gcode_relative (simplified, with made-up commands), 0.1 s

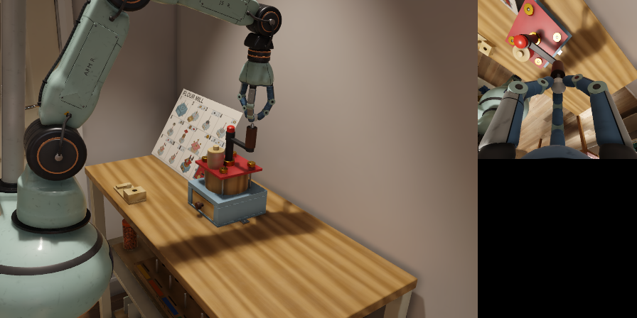R 484 -37 334, 0 6 -100, 20 -98 -6, 18, tips 0 -15 146, 16 9 146, -15 9 146. Base. Camera -203 -941 641, 54 76 -36, 82 -57 5

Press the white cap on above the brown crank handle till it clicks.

G91 G1 X0.4 Y0.3 Z-2.0 A0.6 B0.0 C0.0 S3.1
